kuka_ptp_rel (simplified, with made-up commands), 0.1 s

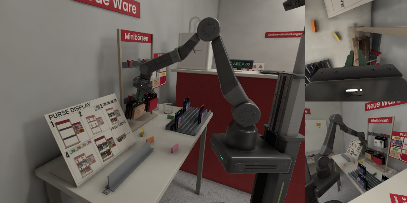R joints 18 35 78 -6 48 -75, 604 -258 218, 29 -17 -94, 82 -47 34, 14. Torso joints 523. Base. Camera 534 813 524, -2 -96 -29, -100 2 1

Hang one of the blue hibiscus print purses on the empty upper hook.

PTP_REL {A1 1.54, A2 -1.35, A3 1.67, A4 1.09, A5 0.10, A6 -2.11}
GRIP(30.0)
